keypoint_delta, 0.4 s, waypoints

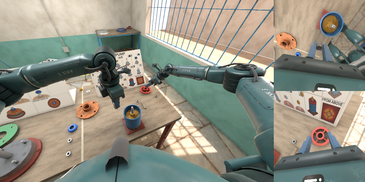R 90 445 558, -55 77 31, 49 0 87, 54. L -96 325 264, -1 100 0, 58 0 -81, 21. Base. Camera 528, 0 68 73, 100 0 0

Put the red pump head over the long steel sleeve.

R501500501499499497498500498 L560500500495500509506500493 B500500500
